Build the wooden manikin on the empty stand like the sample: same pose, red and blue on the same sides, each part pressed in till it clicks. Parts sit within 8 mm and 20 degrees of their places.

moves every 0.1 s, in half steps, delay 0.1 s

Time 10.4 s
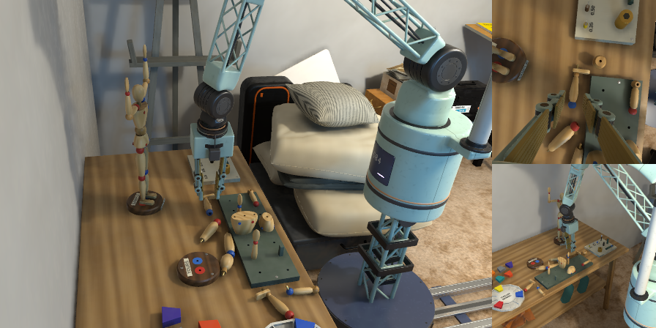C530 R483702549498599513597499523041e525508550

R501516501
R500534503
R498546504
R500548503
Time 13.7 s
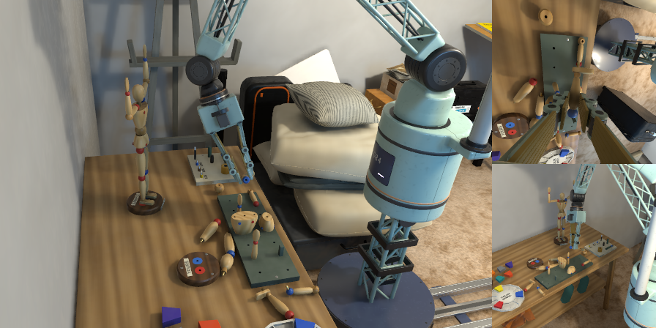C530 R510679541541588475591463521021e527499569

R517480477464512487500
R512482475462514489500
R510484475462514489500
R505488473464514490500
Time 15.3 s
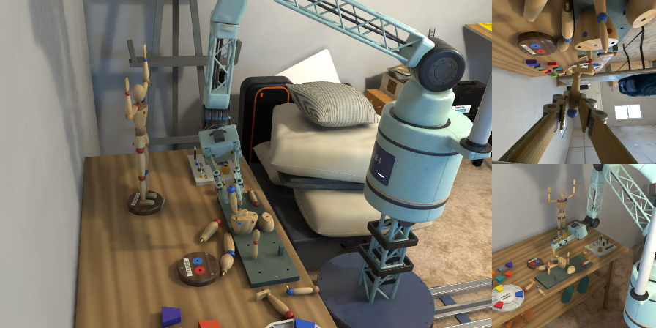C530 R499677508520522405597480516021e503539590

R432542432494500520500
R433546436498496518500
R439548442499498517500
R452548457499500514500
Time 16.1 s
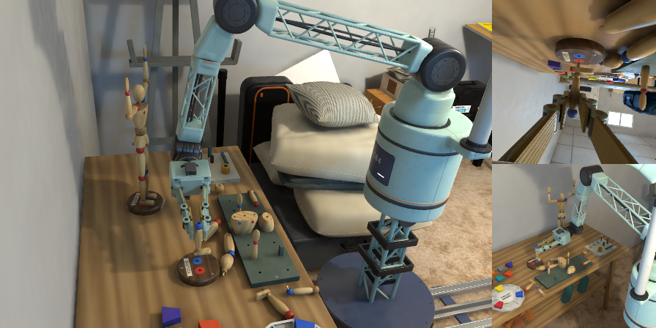C530 R479693488521520404598500521021e496564573

hold
R499508501499500499500
R497514500
R497518500
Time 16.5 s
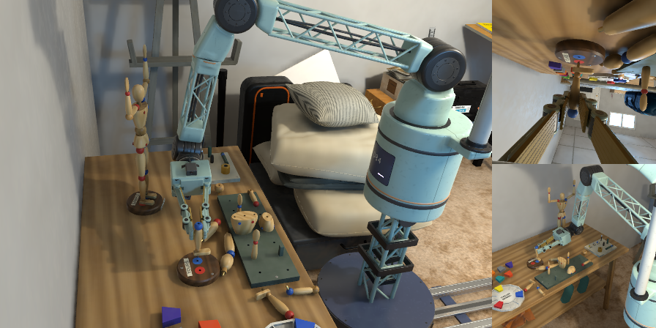C530 R479694489520520404598499520021e496564573

R500516500499500499500
R500516500
R500516500
R500516500
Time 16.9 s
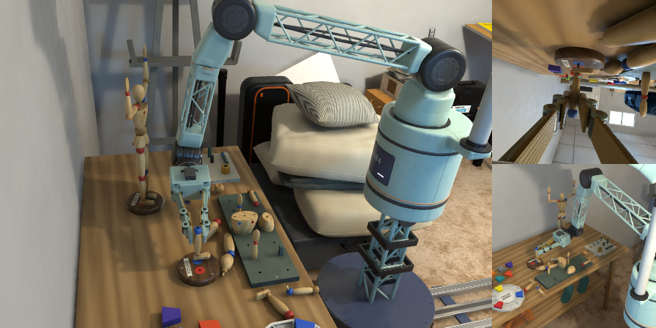C530 R479698488520519404598499521021e495568573

R500516500
R500514500
R500516500
R500518500
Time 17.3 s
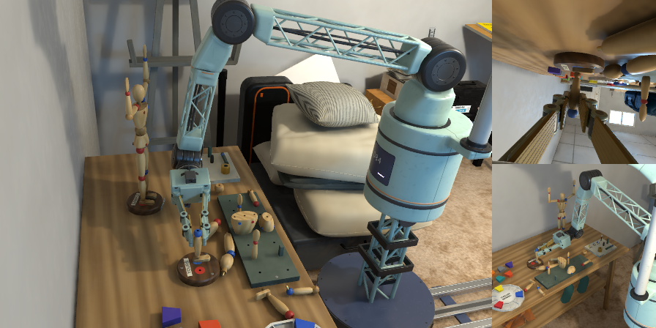C530 R479700489520517404598499520021e495572573

R500520500
hold
R501518499
hold
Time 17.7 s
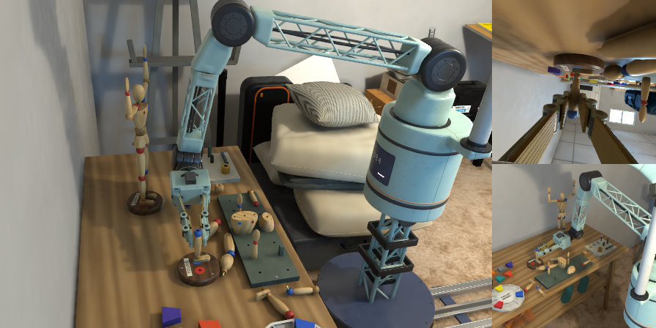C530 R479700489520516403598499520021e494573573

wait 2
R500510500
R500504500
R500500500
R500498500
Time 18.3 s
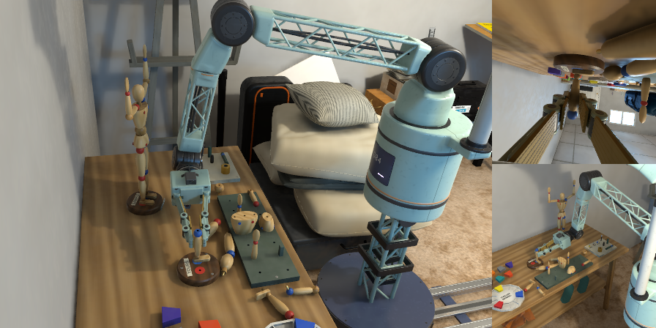C530 R479701488520517404598499520021e494572573

hold
hold
R500498500500500500517
hold
hold
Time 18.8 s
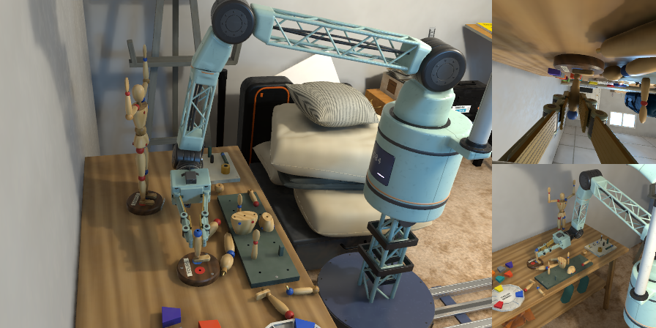C530 R479701488520519404598499520021e495571573

hold
hold
hold
hold
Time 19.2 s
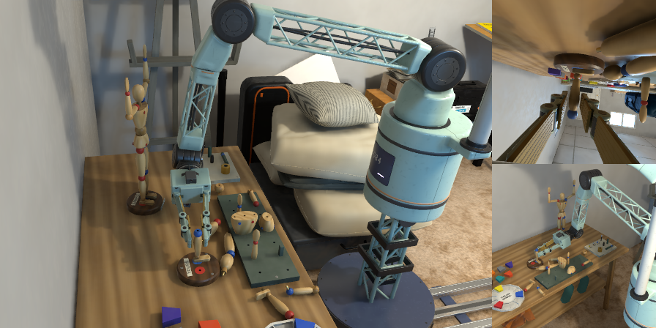C530 R479700488520519404598499520036e495571573

hold
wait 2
R497488514
R495474529
R494468538506504500500
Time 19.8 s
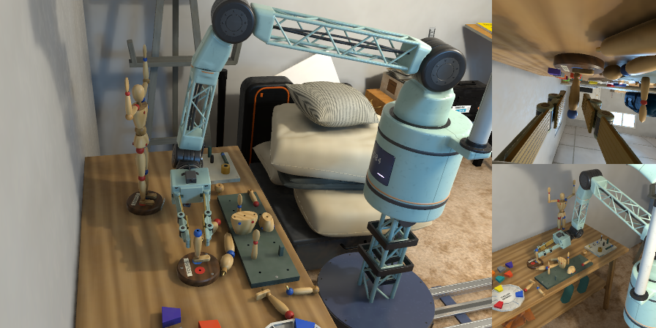C530 R479700489520519404598499520038e495570574

R496470534513510502500
R499476525521514505500
R502484517527516508500
R509490510531516507500
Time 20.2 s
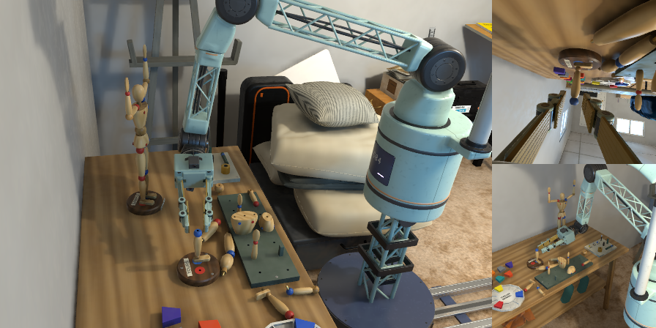C530 R478693497512527404599500512038e497556579

R512494510534514507500
R514494509535510509500
R517496506535508509500
R518496505538506509500
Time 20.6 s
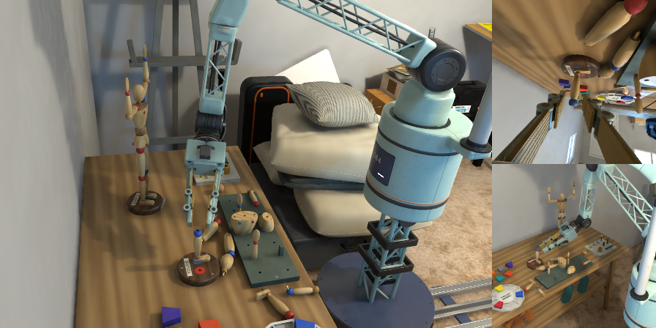C530 R480692499498548412600505501038e505536576

R518496505538504509500
R518496502538502509500
R518500502538502509500
R520500501538502509500
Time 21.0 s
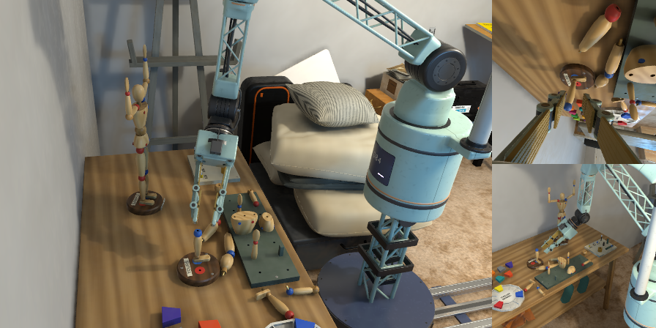C530 R484691501491568427599512498038e515518566

R520498501538500509500
R521498499539498507500
R521500499539498507500
R521502499539498507500
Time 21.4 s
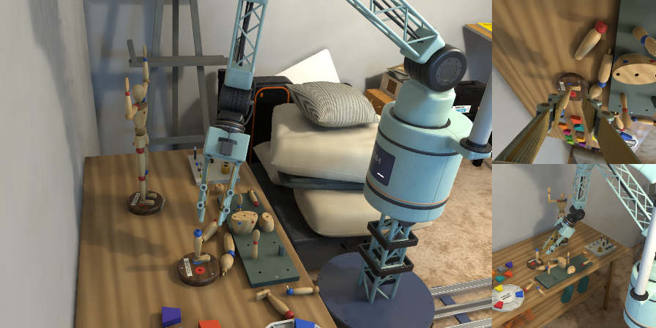C530 R489691501486583446598518502038e526505554

R521502499539498504500
R521504499539498504500
R521504499539498504500
R524506500540500502500
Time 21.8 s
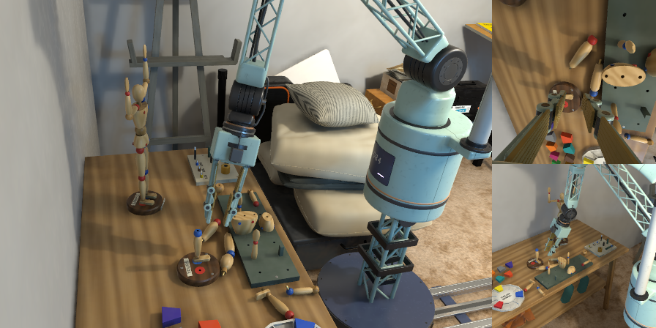C530 R493691502482594470597521509038e537498540

R523504498538500500500
R520506495540500499500
R521508497540500496500
R521510497538502495500
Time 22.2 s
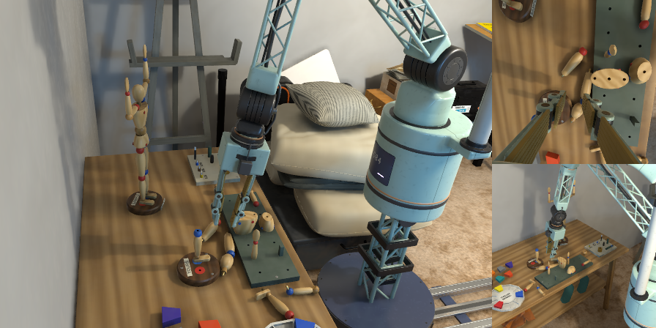C530 R499692503482598496597518515038e545497525

R520512498537504493500
R517514498534506490500
R513516496532506490500
R507518499526506490500
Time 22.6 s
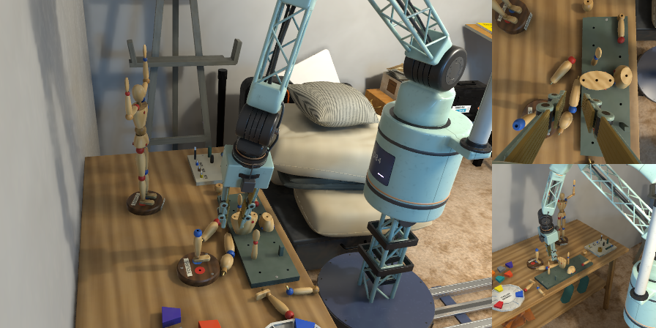C530 R504694503489597522598508516038e549503511

R504516499517506492500
R503510500510504496500
hold
hold
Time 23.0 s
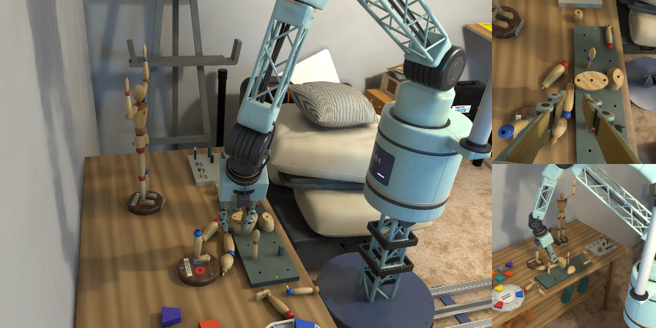C530 R505697503496593536599500512038e547511504

hold
R500500500500500500462
hold
hold
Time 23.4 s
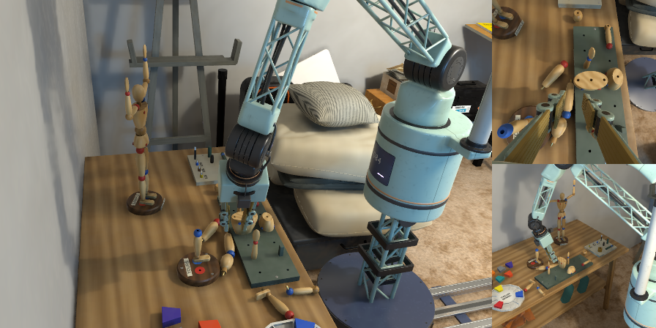C530 R505697503495593536599500513038e548511504

hold
hold
hold
R499504501
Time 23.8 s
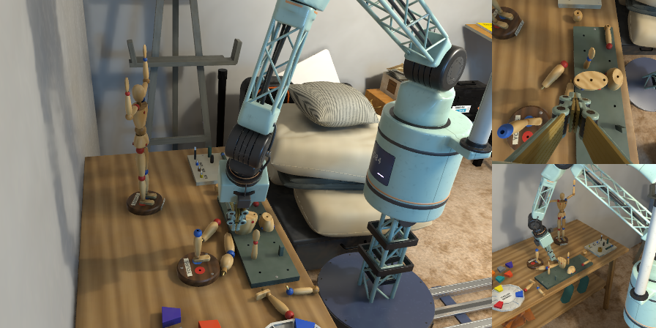C530 R505697503495593536599500513000e548511504

R497518503
R497532506
R497542508
R498546510
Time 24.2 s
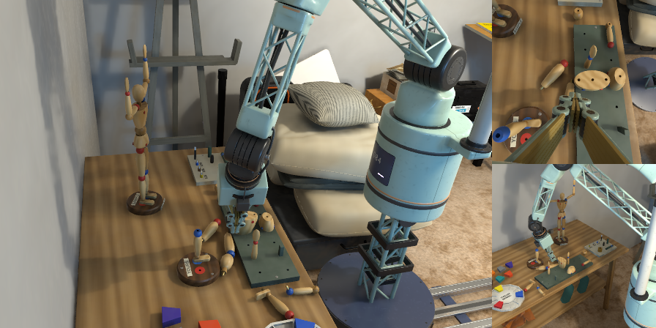C530 R505701504496593536599500512000e546514503

R500544508
R500534506
R501518504
R499506501
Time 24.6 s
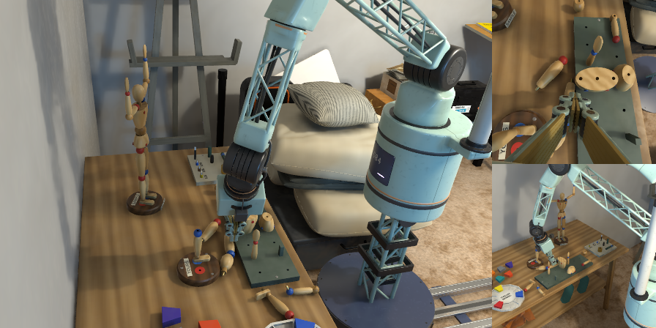C530 R505710505496593536599500512000e542521501

R490498498499502501500
R480498496497506500500
R475498496499508499500
R472500496500508500500
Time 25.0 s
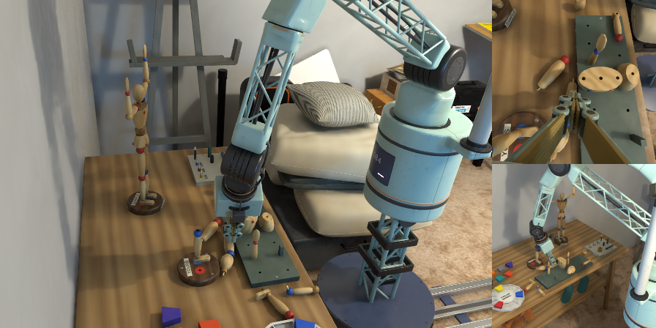C530 R502710505496593536599500510000e541522502

R472500499500510500500
R472502502500510500500
R474502502500508500500
R477502499500506503500
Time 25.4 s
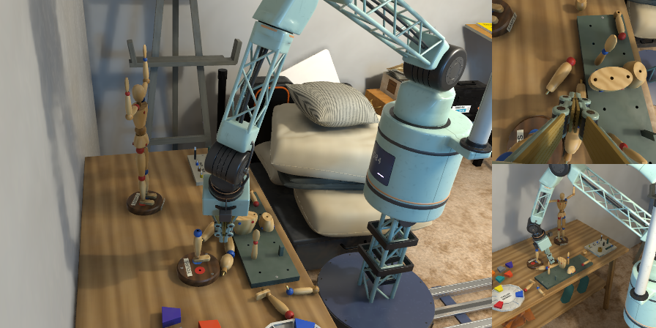C530 R496710505500593536600499503000e537525504

hold
hold
R500496500
R499492499
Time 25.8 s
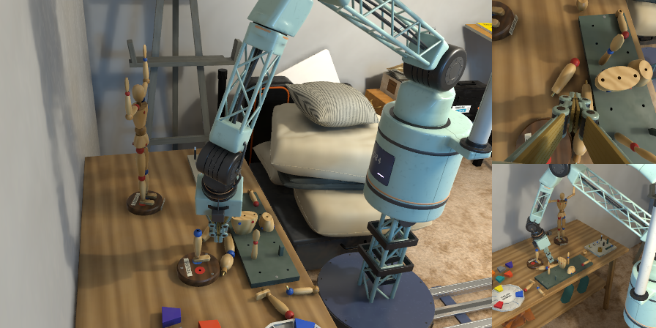C530 R493711505500593536600500500000e536526505

R499488499
R500484500
hold
hold
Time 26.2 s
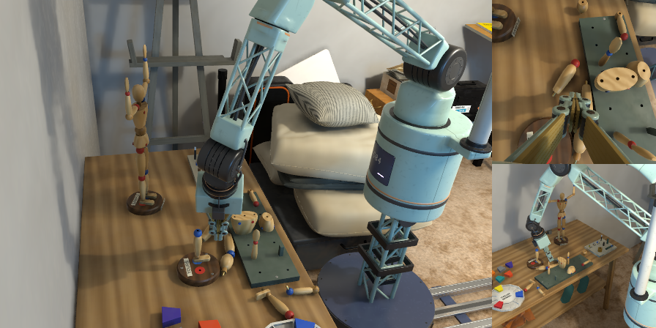C530 R493708505499593536600500501000e537524506

R500502500
hold
R503500500
R514500501500498500500
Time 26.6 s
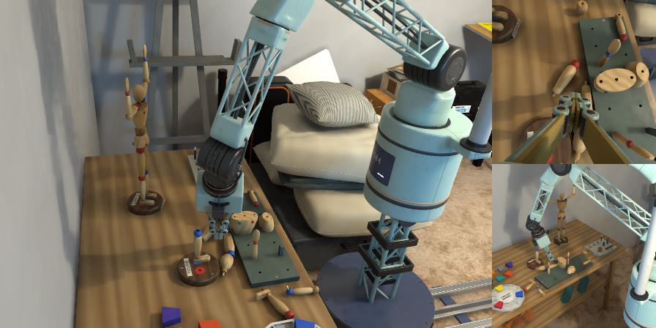C530 R493708505500593536600500500000e537523506

R528500501500496500500
R534500501500492500500
R531500501500488500500
R530502503501488499500
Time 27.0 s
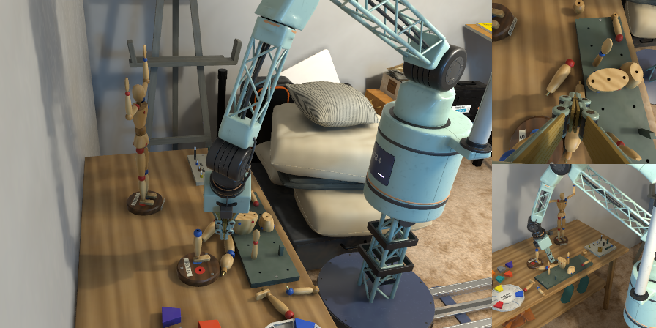C530 R498708505498593536600501504000e539522504

R527508500500488497500
R520516501500492497500
R511520500500496500500
R506514500
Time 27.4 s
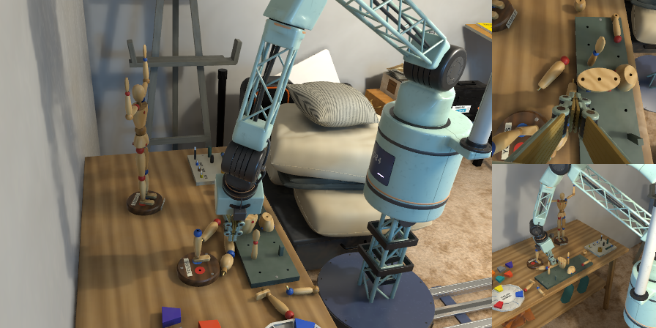C530 R504710505496593535599500512000e542521502

hold
hold
hold
hold
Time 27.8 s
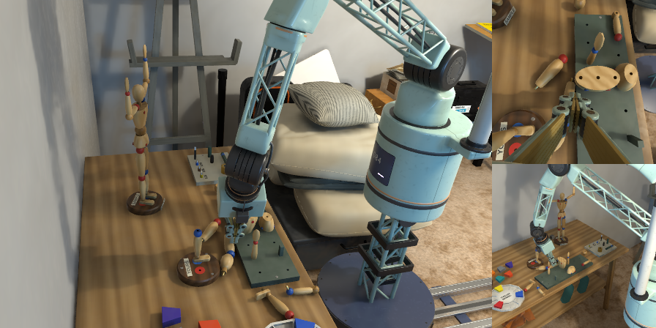C530 R505711505495593536599500513000e542522501

R492502500500504500500
R483504499500506500500
R476504498500506500500
R475506496500506500500
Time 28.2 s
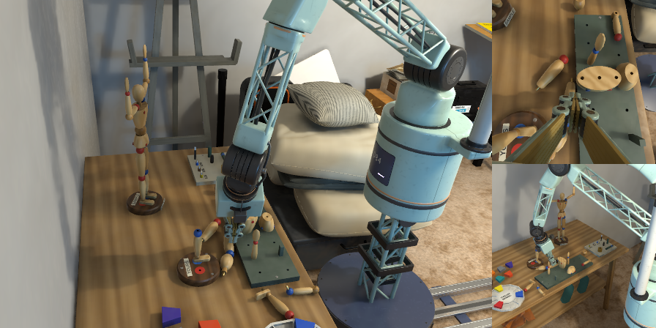C530 R503711505496593536599500511000e541522502

R475508496500508500500
R475510499500508500500
R475510499499508501500
R477512502499506501500
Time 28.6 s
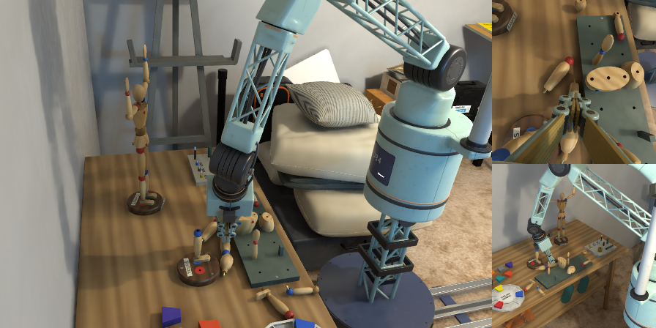C530 R498710504498593536600500505000e539524503

R480510502500506500500
R483510502500506500500
R487510501
hold
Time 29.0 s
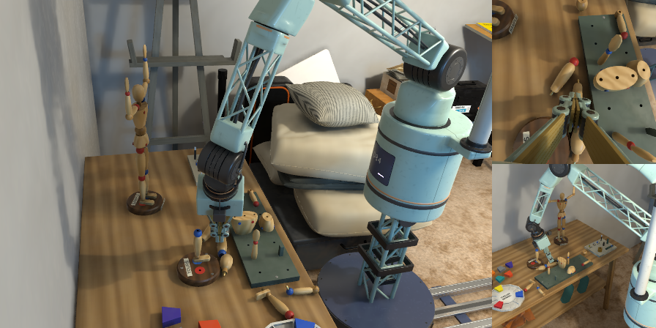C530 R494710504501593536600499501000e536526505

R501504501
R501496501
R501486501
R500478500
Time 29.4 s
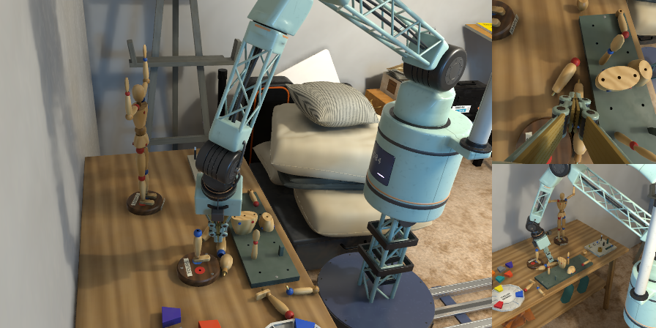C530 R493710505500594535600500500000e536525505

R500484500
hold
hold
hold
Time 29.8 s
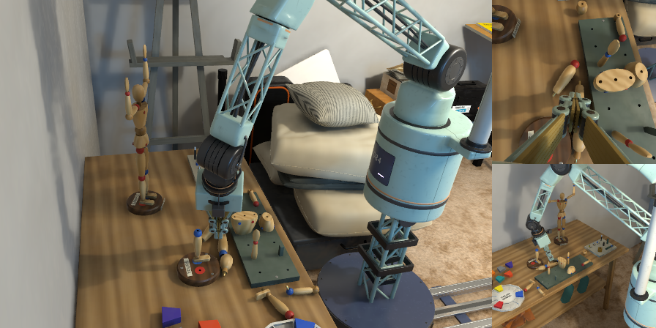C530 R493707505500594535600500500000e537523506

R505490490501498501540
R508480479501496501500
R514472468503496500500
R516472467503494500500
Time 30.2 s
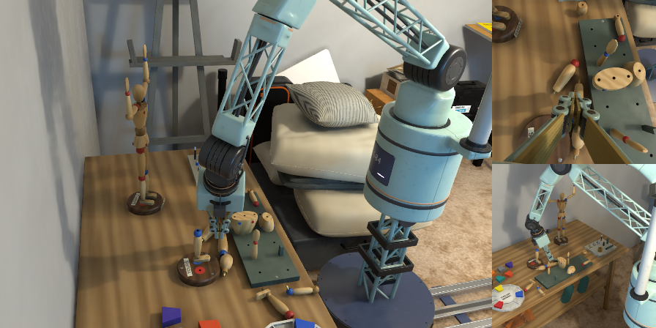C530 R494705503499593536600500502005e539521505

R515484469503494500500
R514498479503496500500
R506506489
R502504496501500499500
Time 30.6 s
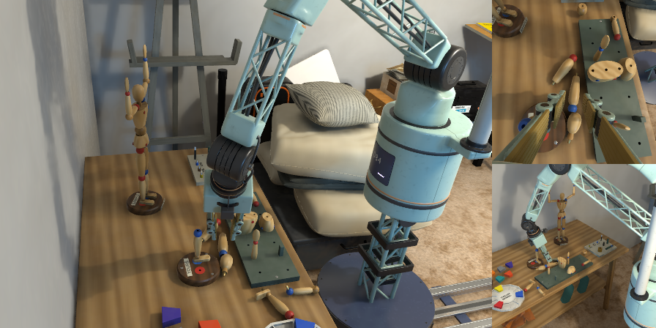C530 R497701496497593538600501506040e544520500

R500500500
hold
R501502501
R501516504
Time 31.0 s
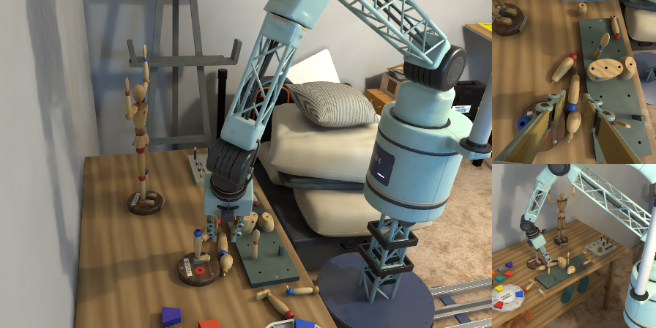C530 R498702496498592538600500506040e544520500

R500532508
R500544511
R500546511
R501544510
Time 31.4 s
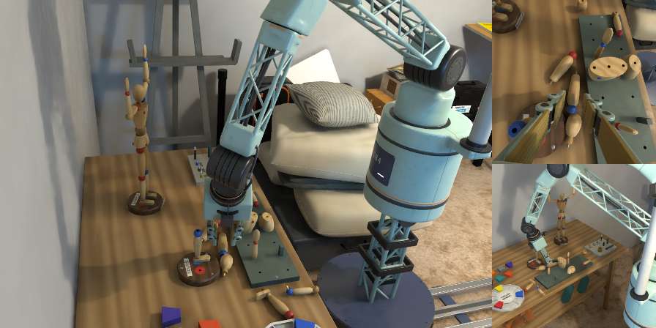C530 R498708497498592538600500506040e541525499

R500534508
R500520506
R499506501
hold
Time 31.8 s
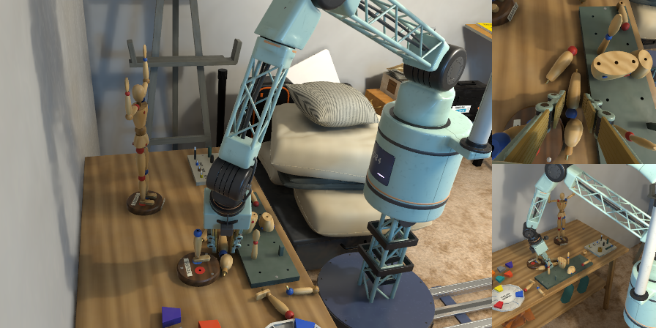C530 R498715499498592539600500506040e539530498

hold
R500500500500500500460
hold
hold
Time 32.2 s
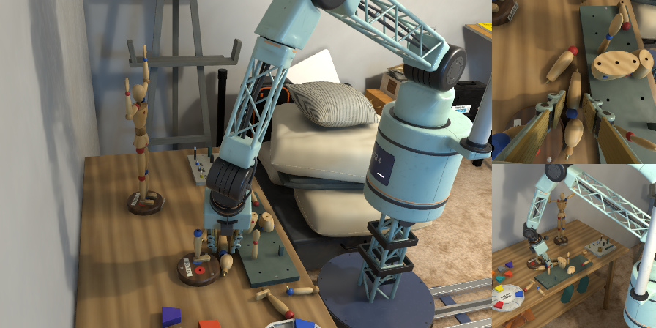C530 R498715499498592538600500506039e539530498

hold
hold
hold
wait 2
R500484506499500501500
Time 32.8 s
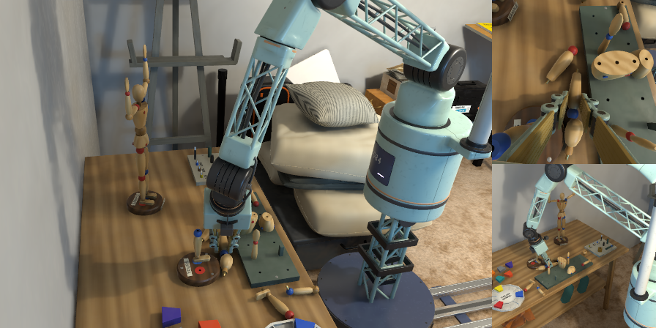C530 R498715499498592538600500506026e539530498

R497466508496500501500
R494452508486500505500
R491448505477502510500
R490444501471502513500
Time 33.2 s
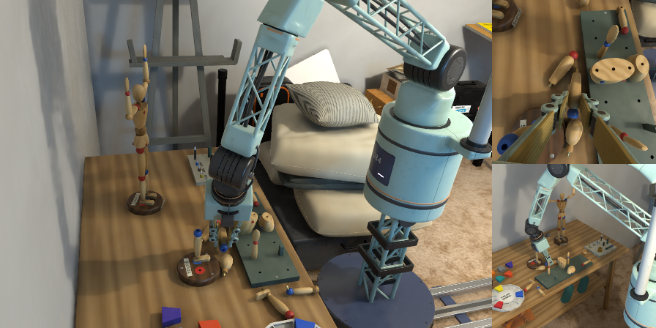C530 R497709500495594534600503506026e540523502

R487442498467502514500
R485446495466504513500
R486448494464504511500
R486450491464504508500
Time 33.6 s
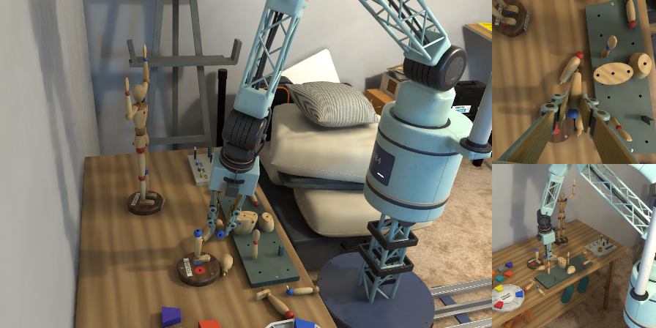C530 R494697500485598512599515502026e544505515

R486452491464504508500
R485456489463504510500
R486460488461504508500
R491462490463506507500
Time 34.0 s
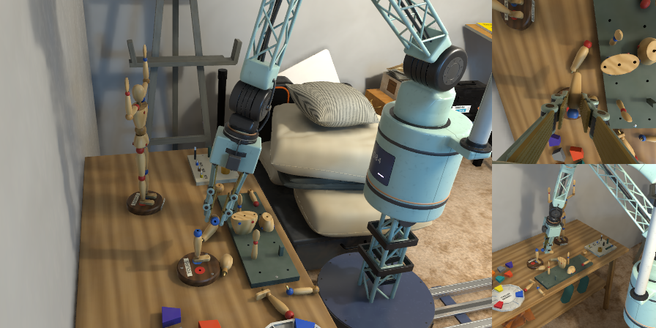C530 R491686497477596487597522494026e546494529

R489460488462506505500
R485462487462504505500
R485466487460504504500
R486468485459504503500
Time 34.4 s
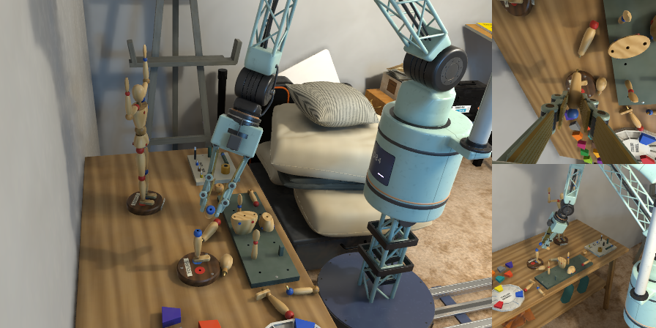C530 R488677495471588463596524483026e545489540

R485468487459504503500
R484472488459504500500
R484476488460504498500
R485480487460502498500
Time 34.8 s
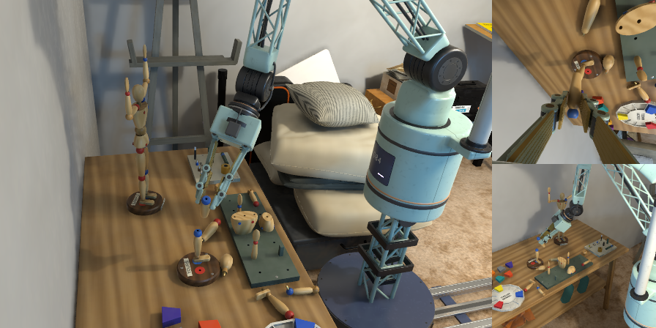C530 R485669492468574441594519473026e538492550

R486484488460502498500
R486494491459502497500
R490500493461502496500
R490510495468502497500
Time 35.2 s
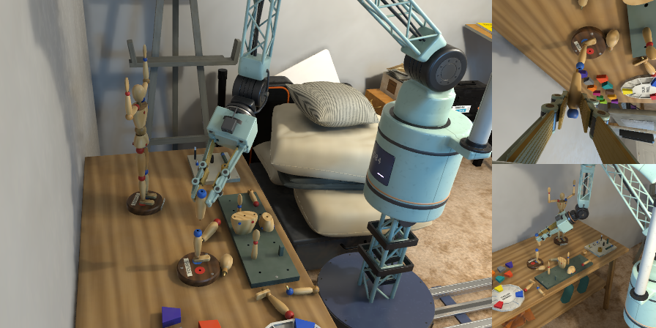C530 R483665489468557424594509467026e529501558

R493514498476502498500
R497512500486500497500
hold
hold
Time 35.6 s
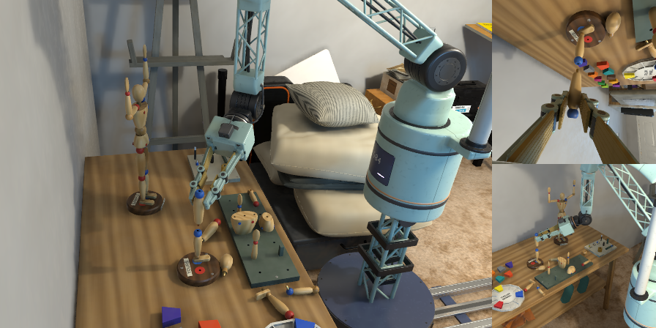C530 R482667489468544416594500465026e519512562

hold
R496506498
R494512500
R496516501
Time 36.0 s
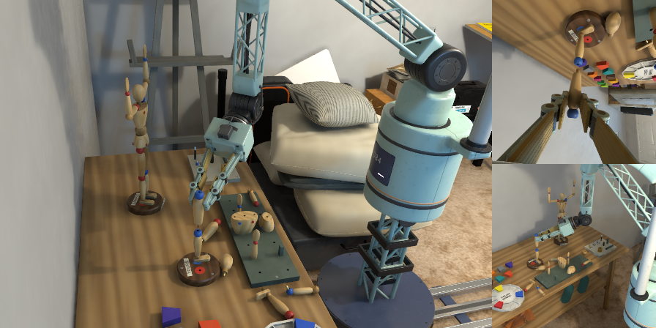C530 R482668488469544416594499465026e519513562

R499516501
R500516500501502499500
R500518500
R500518500
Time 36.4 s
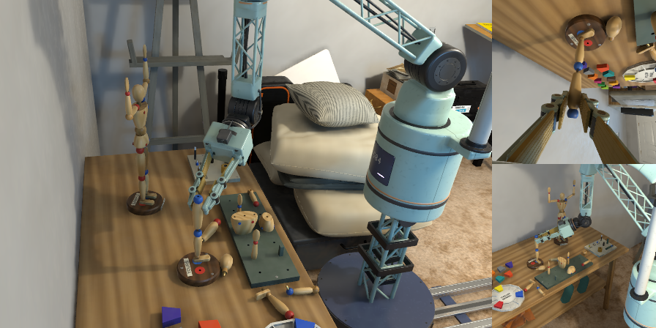C530 R481671489469544416594499465026e517516562

R499516499
R499514499
R500516500
R499520499
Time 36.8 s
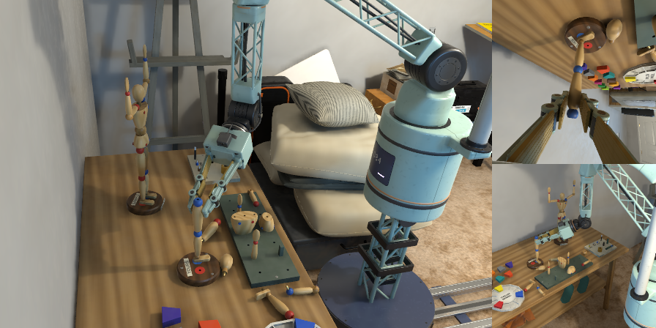C530 R481673488468543416593499464026e515519561

R500522497
hold
R499518499
hold
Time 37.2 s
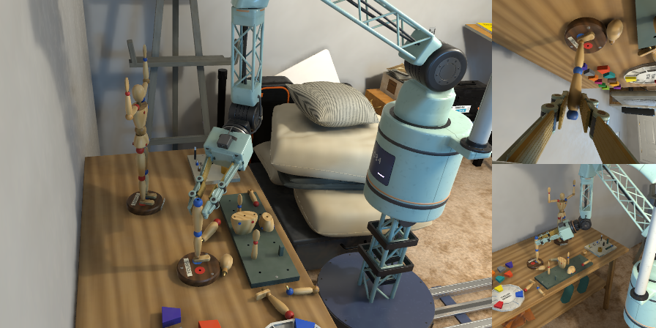C530 R481674488468542415593499464026e514521561

hold
R499510499
R499504499
R500500500
R499498501
